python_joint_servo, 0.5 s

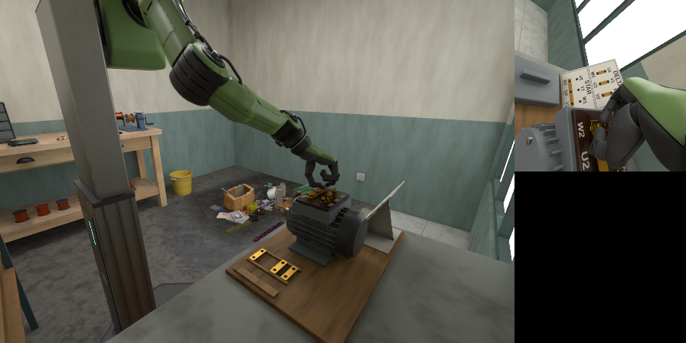R joints -25 51 93 -53 60, 334 -549 191, -11 -29 -95, 80 -59 8, 2, tips 18 34 105, 18 58 108, 7 44 73, -10 40 65. Torso joints 944. Base. Camera -271 -861 469, 68 66 -32, 70 -72 -1
arm.servo_j([-0.430, 0.885, 1.632, -0.917, 1.048])
arm.gripper.move(0.002)
arm.move_thumb(0.018, 0.034, 0.105)
arm.move_index(0.018, 0.058, 0.108)
arm.move_middle(0.007, 0.044, 0.073)
arm.move_ring(-0.010, 0.040, 0.065)
torso.move(0.944)
base.move(0.000, 0.000, 0.000)

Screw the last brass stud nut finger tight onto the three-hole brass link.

arm.servo_j([-0.392, 0.852, 1.629, -1.051, 1.402])
arm.gripper.move(0.000)
arm.move_thumb(0.018, 0.038, 0.104)
arm.move_index(0.019, 0.051, 0.105)
arm.move_middle(0.007, 0.044, 0.067)
arm.move_ring(-0.010, 0.040, 0.059)
